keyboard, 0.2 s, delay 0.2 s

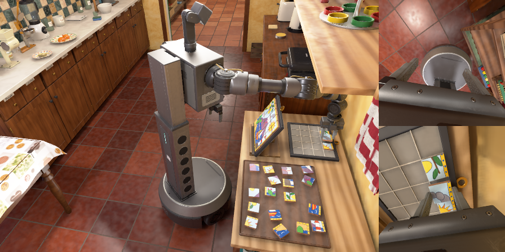R 721 1054 1150, 1 100 0, 97 -1 -25, 49. L 107 1183 1567, 0 100 0, 55 0 -84, 110. Base. Camera 1826, -5 63 78, 100 7 0

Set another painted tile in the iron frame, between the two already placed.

R> x5
